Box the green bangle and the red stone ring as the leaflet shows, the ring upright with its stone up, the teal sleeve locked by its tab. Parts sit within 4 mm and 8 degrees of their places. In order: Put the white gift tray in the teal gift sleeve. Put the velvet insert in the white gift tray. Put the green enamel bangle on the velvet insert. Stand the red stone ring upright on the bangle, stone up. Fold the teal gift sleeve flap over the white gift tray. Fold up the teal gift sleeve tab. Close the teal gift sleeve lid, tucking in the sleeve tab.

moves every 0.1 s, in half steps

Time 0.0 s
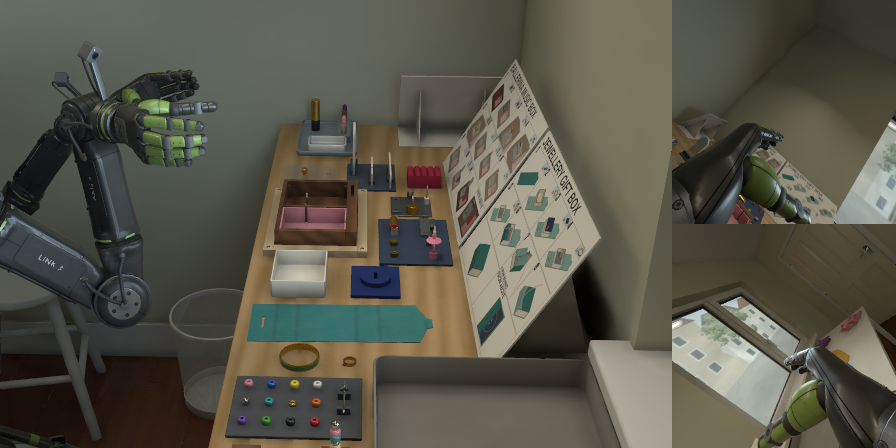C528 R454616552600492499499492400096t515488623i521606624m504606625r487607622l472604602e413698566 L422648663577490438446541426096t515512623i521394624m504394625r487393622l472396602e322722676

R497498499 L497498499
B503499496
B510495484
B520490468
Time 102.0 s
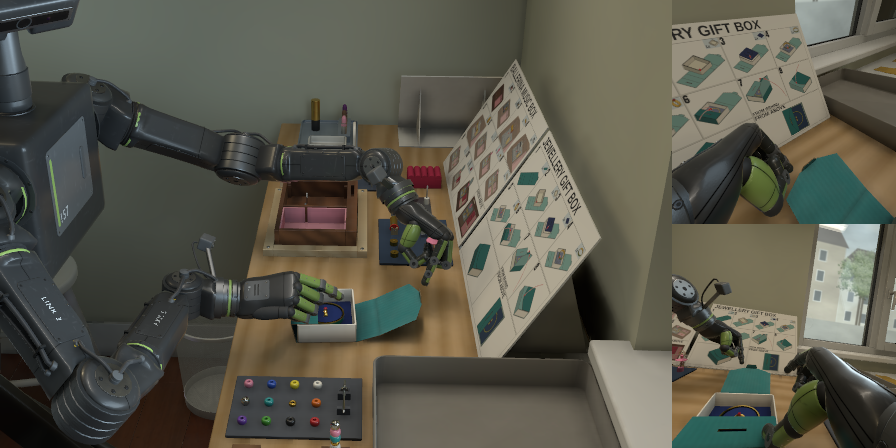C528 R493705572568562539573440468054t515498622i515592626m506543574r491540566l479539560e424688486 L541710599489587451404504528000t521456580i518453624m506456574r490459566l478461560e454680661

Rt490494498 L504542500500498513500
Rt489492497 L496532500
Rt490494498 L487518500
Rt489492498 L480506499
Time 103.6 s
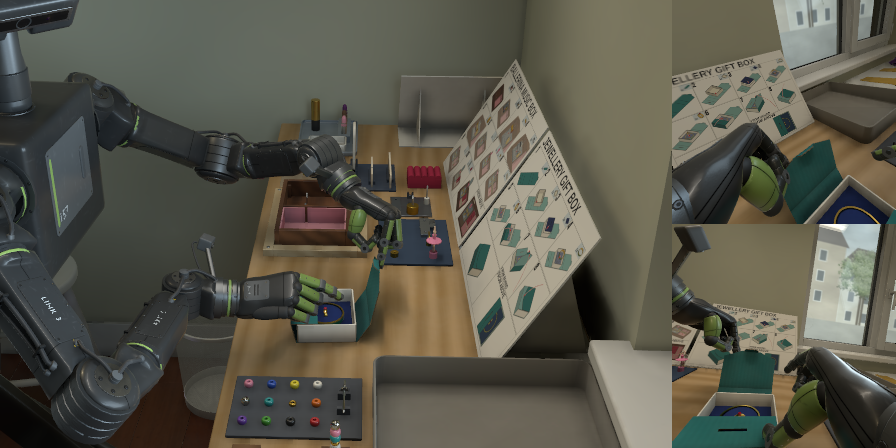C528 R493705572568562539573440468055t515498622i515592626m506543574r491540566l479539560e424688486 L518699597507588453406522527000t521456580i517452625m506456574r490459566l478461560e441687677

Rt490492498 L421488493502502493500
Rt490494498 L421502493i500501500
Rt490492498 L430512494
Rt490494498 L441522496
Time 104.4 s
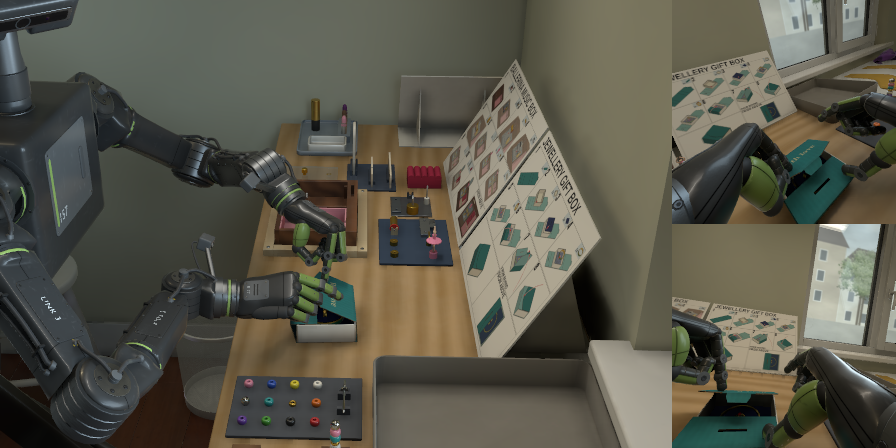C528 R492705572568562539573440468055t515498622i515592626m506543574r491540566l479539560e424688486 L495707596509588453407524528000t521456580i517451625m506456574r490459566l478461560e428693687

Rt490492498 L493516498500500500500i500502499
Rt490494498 L497512499
Rt490492498 L499508498i500503499
Li500499500
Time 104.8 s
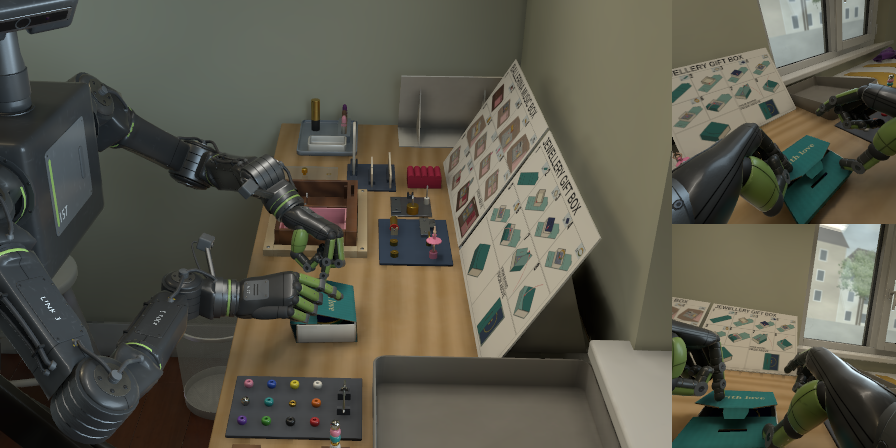C528 R492705572568562539573440468055t515498622i515592626m506543574r491540566l479539560e424688486 L495709596509588453407524528000t521456580i517453624m506456574r490459566l478461560e427694687

Li500500501
Rt490493497
hold
Li500501500
Rt490494498
Rt490492498 L499498496
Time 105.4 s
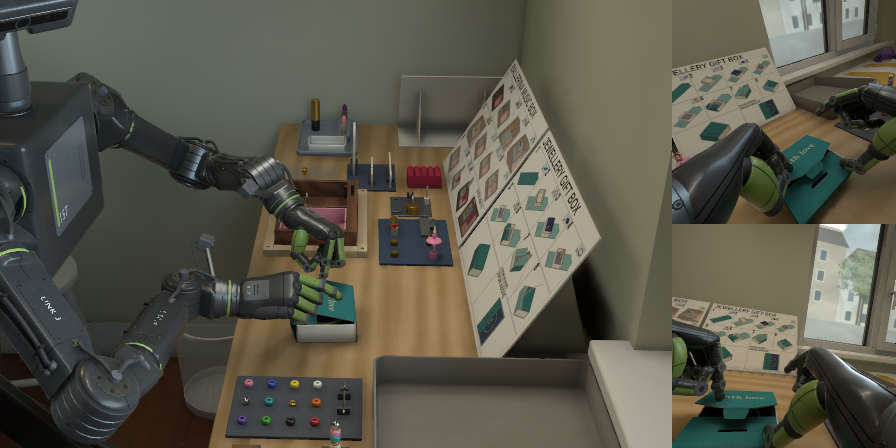C528 R492705572568562539573440468055t515498621i515592626m506543574r491540566l479539560e424688486 L495709596509588453407524528000t521456580i517453624m506456574r490459566l478461560e427695687

Rt490494498
Rt490492498
Rt490494498
Rt490492498
Rt490494498 L499500498
Rt490492498 L499504498
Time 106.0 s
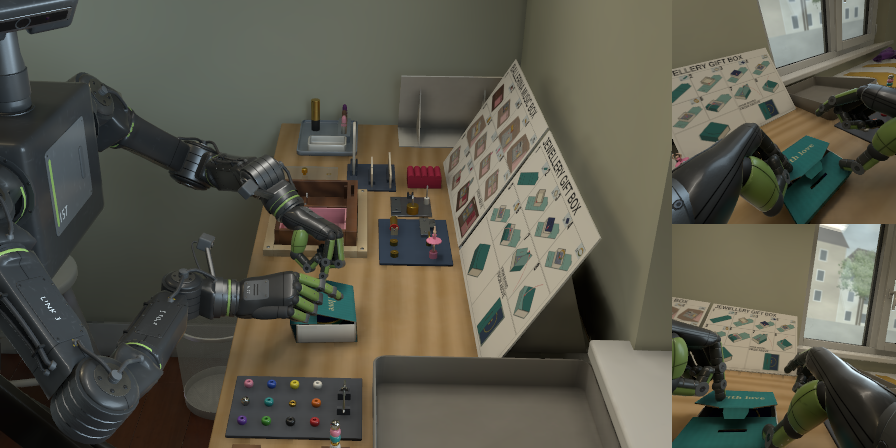C528 R492705572568562539573440468055t515498622i515592626m506543574r491540566l479539560e424688486 L495709596509588453407525528000t521456580i517453624m506456574r490459566l478461560e427695686

Rt490494498 L497508499i500499500
Rt490493497 L497510499
L497512499
L499510498i499497501
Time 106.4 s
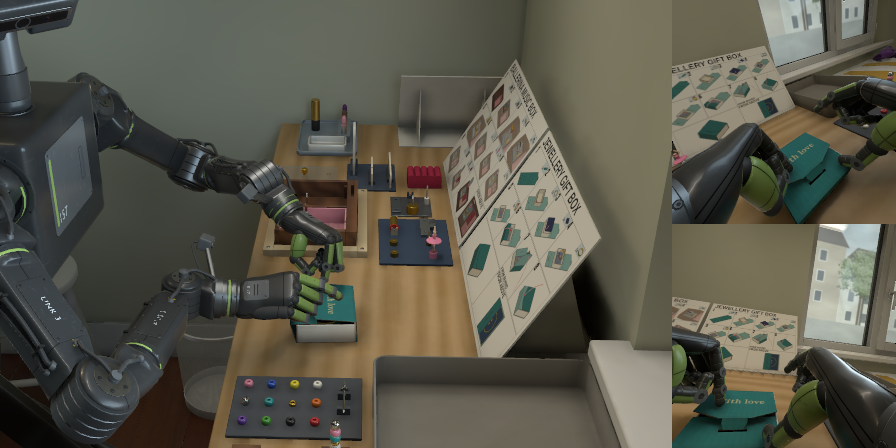C528 R492706572568562539573440468055t515498621i515592626m506543574r491540566l479539560e424688486 L494712596509588453407525528000t521456580i517452624m506456574r490459566l478461560e426695686

R503510497t490494498 L499506498i499496501
R506508498
R507508497
R509508496t490493498 Li500502499
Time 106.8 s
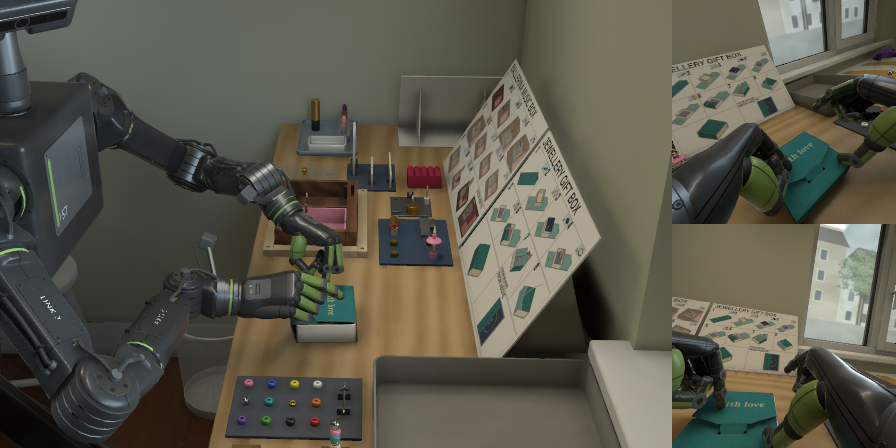C528 R493705572568562539574440468057t514495621i515592626m506543574r491540566l479539560e424688486 L494712596509588453407525528000t521456580i517450625m506456574r490459566l478461560e426696686

R512508498t491496499 Li501504499
L502502499i501505498
R507510497t490495498 Li501505498
R506510498 L499504498i500502499
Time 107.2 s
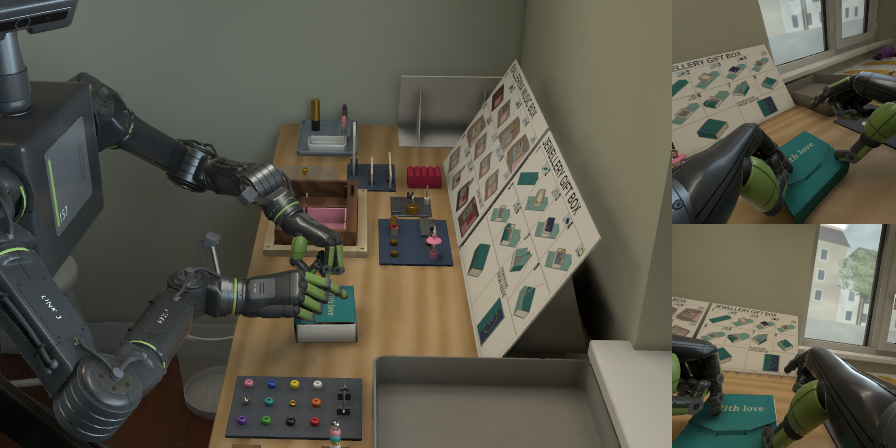C528 R495705572568562539574440468058t514495621i515592626m506543574r491540566l479539560e424687486 L494712596509588453407525528000t521456580i518455623m506456574r490459566l478461560e426696686

Rt491497498 Li500501500
L499504498i500501500
R501512497 L499506498i500503499
Li501505498
Rt491496499 L499508498i501505498
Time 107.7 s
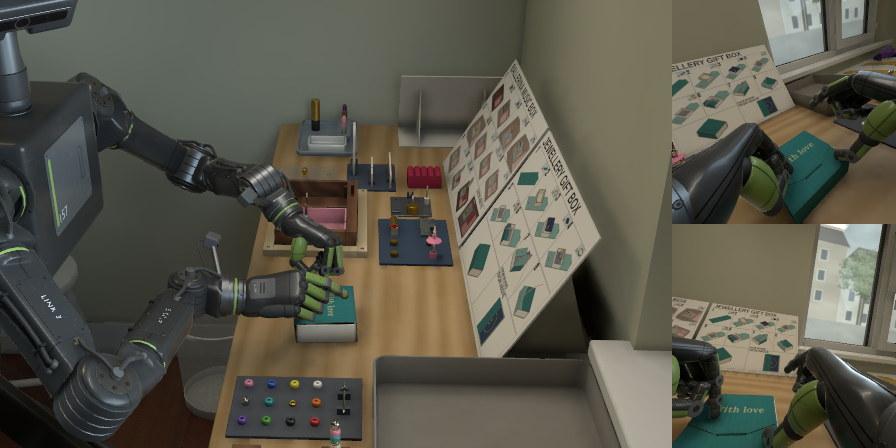C528 R495705572568562539574440468058t514495621i515592626m506543574r491540566l479539560e425687487 L494713596510588453407525528000t521456580i518456623m506456574r490459566l478461560e425696686

Rt491498499 Li501506497
Rt491497499 L497510499
Li501505498
Li501504498
Rt491498499
Rt491497499 L497510499501500502500
R503510497t492498499 L497508499
R503500497 L497498499
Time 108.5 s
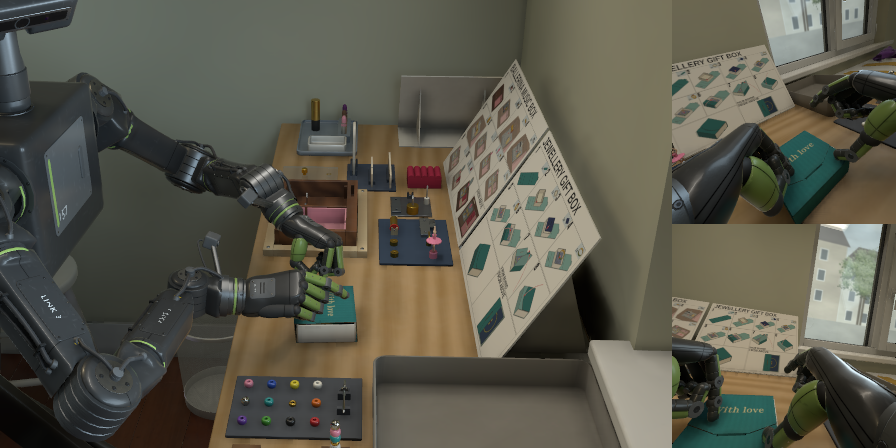C528 R495705572568562539574440469058t514495621i515592626m506543574r491540566l479539560e425687486 L495713596510587453407525528000t521456580i519460621m506456574r490459566l478461560e425696686

R502488495 L498486501
R499472479 L502472516
R492460460t500502501e488470462 L504462535i498494503
R486458439t507508503e475458443 L503462554i498491504
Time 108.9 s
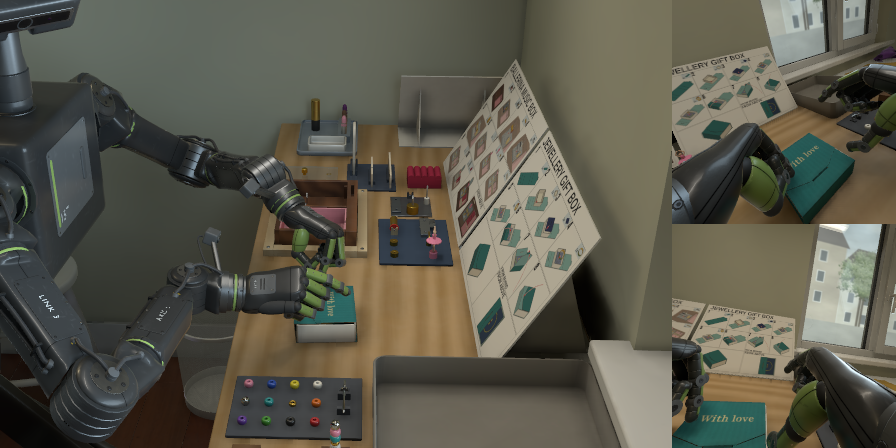C528 R495700567568563538573440469059t507494620i515592626m506543574r491540566l479539560e423684482 L495709599509588453407524528000t521456580i519461620m506456574r490459566l478461560e426693689

R485458425t508509504e458454434 L507464570i498492504
R484458418e449452432 L510466577i499495502
R486462422t503502501e446450437 L509468576
R489470436 L508474561
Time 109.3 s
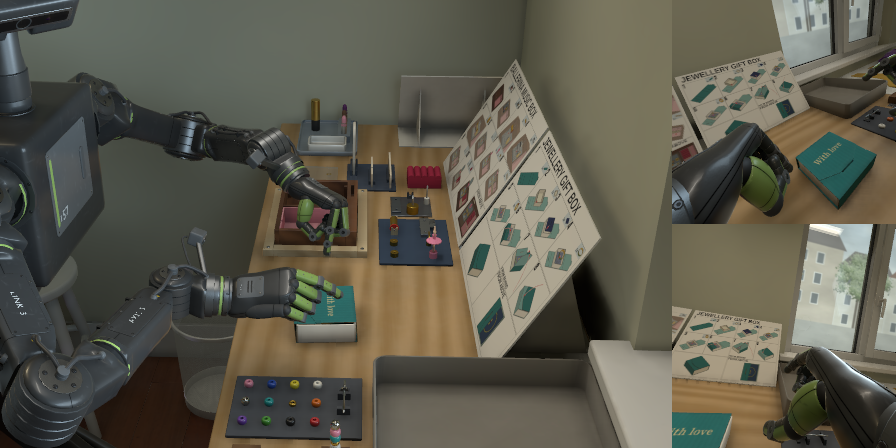C528 R492692551568563538573439469050t514502624i515592626m506543574r491540566l479539560e413674468 L497702615509588453407524528000t521456580i517454624m506456574r490459566l478461560e421683701

R491476452 L505480543
R495488474 L502490523
hold
R499498498
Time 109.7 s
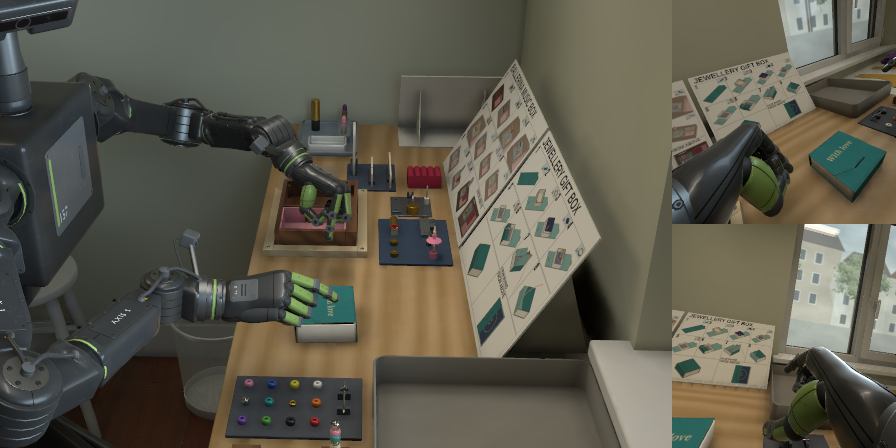C528 R491689544568563538573439469051t515502624i515592626m506543574r491540566l479539560e408670464 L498699621509588453407524528000t521456580i518454624m506456574r490459566l478461560e419679704

hold
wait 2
L496498501
hold
hold
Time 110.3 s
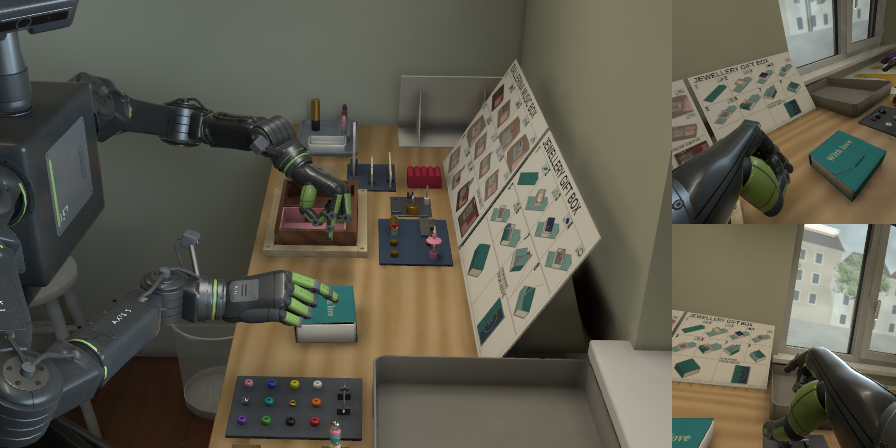C528 R491689544568563538573439469051t515502624i515592626m506543574r491540566l479539560e408670464 L498699621509588453407524528000t521456580i518454624m506456574r490459566l478461560e419679704

hold
hold
hold
hold
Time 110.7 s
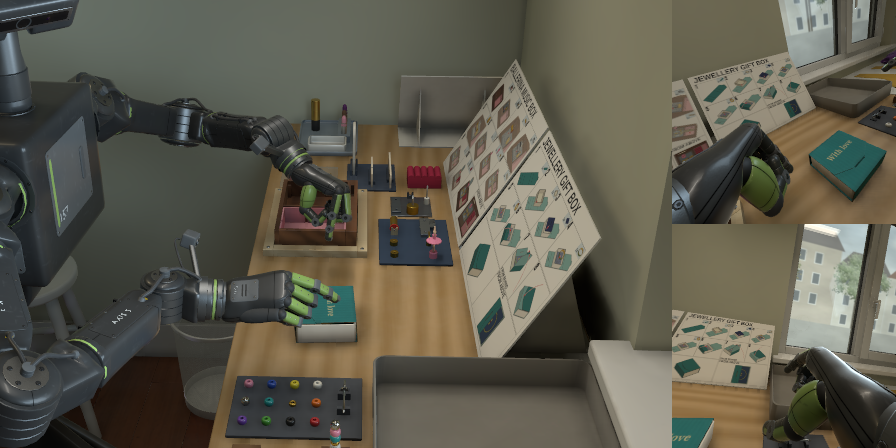C528 R491689544568563538573439469051t515502624i515592626m506543574r491540566l479539560e408670464 L498699621509588453407524528000t521456580i518454624m506456574r490459566l478461560e419679704

hold
hold
hold
hold
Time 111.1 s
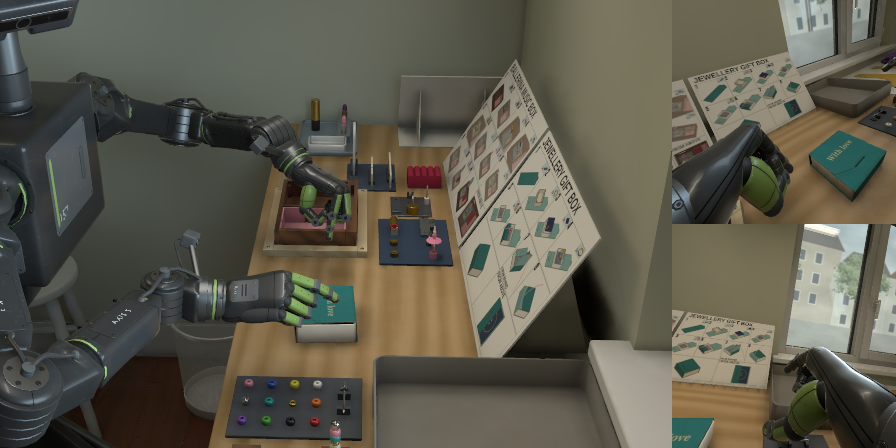C528 R491689544568563538573439469051t515502624i515592626m506543574r491540566l479539560e408670464 L498699621509588453407524528000t521456580i518454624m506456574r490459566l478461560e419679704

done
